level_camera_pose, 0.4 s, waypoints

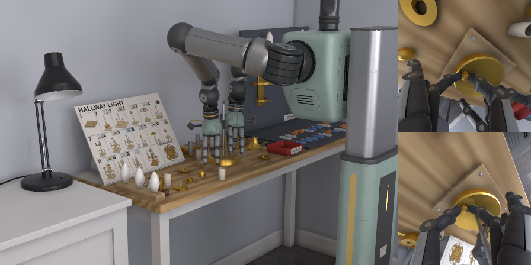R 124 567 2183, -11 99 -11, 20 -9 -98, 11, tips 0 -15 144, 23 82 143, 0 13 146, -23 82 143. L 60 569 2112, 10 99 13, 21 -15 97, 10, tips 0 16 145, 23 -88 141, 0 -12 145, -23 -79 144. Base. Camera 630, 0 23 97, 100 0 0
R531642796489599489520491402011t500500500i500500500m500500500r500500500 L515642778510599513521485597010t500500500i500500500m500500500r500500500 B500500500

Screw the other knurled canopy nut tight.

R531642796489599489527492404010t500499500i500501499m500501500r500501499 L515642778510599514513485598010t500501500m500499500r500500501
